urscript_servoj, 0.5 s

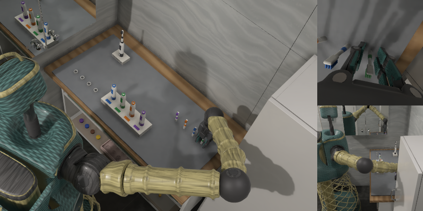R joints 145 66 13 112 100 61 -135, 611 -518 42, 0 0 -100, -26 -97 0, 34. Torso joints 576. Base. Camera -406 -568 1688, 54 17 -82, 47 -88 13
servoj([2.5302, 1.1526, 0.2253, 1.9586, 1.7513, 1.0563, -2.3625])
rq_move(177)
set_torso([0.576])
set_base([0.000, 0.000, 0.0000])

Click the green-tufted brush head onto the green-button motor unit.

servoj([2.5240, 1.1535, 0.2256, 1.9597, 1.7464, 1.0487, -2.3593])
rq_move(255)
set_base([0.000, 0.000, 0.0004])
